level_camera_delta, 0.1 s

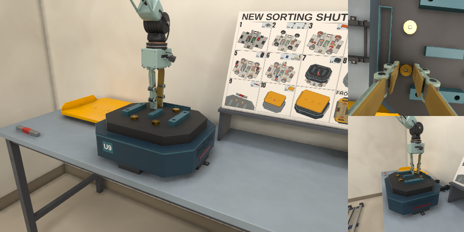R -70 321 1045, 0 100 0, -50 0 -86, 36. Base. Camera 510, 1 34 94, 100 -3 0

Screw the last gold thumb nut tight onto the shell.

R500500500500460500500
